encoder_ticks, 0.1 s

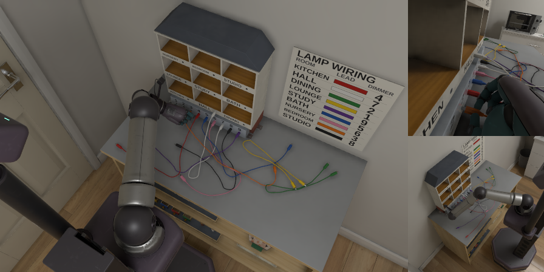R joints -30 81 17 56 107 -83 -6, 631 210 18, 48 -22 -85, -7 -98 21, 1, tips 18 35 106, 19 56 108, 6 46 63, -10 43 56, -22 42 51. Torso joints 735. Base. Camera -88 -370 1327, 43 30 -85, 51 -86 -5
1710,2965,2243,2687,3262,1107,1985,1,18,35,106,19,56,108,6,46,63,-10,43,56,-22,42,51,735,0,0,2048

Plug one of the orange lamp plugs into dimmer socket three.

1712,2969,2242,2674,3261,1106,1978,0,21,54,95,23,39,95,6,46,63,-10,43,56,-22,42,51,735,0,0,2048
